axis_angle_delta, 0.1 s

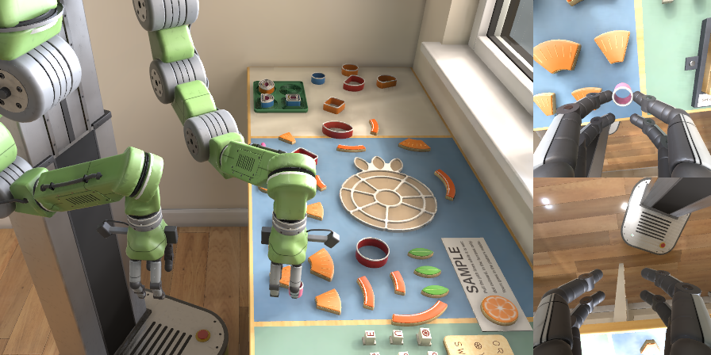R 240 -183 68, 0 0 -100, -33 95 0, 53, tips 18 -34 146, 18 35 146, -18 35 146, -18 -35 147. L 477 -92 66, 1 -1 -100, 26 -97 1, 25, tips 18 21 146, 18 -20 146, -18 -18 146, -18 20 145. Base. Camera 684 -743 825, -29 75 -60, 93 37 2

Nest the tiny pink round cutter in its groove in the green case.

right position: 0.0 0.0 0.0; rotation: -0.92 -0.38 -0.11 0.1; gripper: 5.3; thumb: 0.0 0.0 0.0; index: 0.0 0.0 0.0; middle: 0.0 -0.1 0.0; ring: 0.0 0.0 0.0
left position: -0.1 6.8 0.0; rotation: 0.06 0.04 1.00 7.8; gripper: 2.1; thumb: 0.0 -0.2 -0.1; index: 0.0 0.2 0.0; middle: 0.0 0.0 0.0; ring: 0.0 0.0 0.0
base: 0.0 0.0 0.0
